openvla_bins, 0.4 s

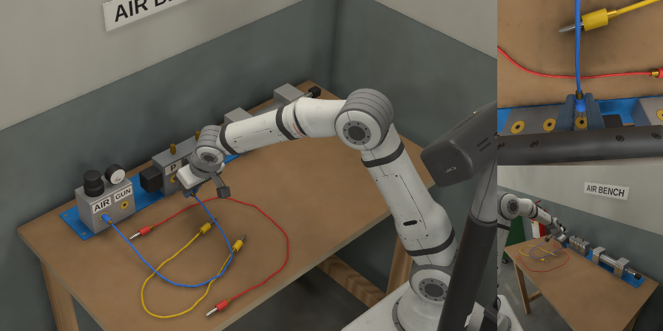R -143 62 1878, -29 48 82, -75 42 -51, 14. Base. Camera 1314, 1 -77 -64

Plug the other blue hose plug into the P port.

124 124 132 126 129 127 0 128 128 128
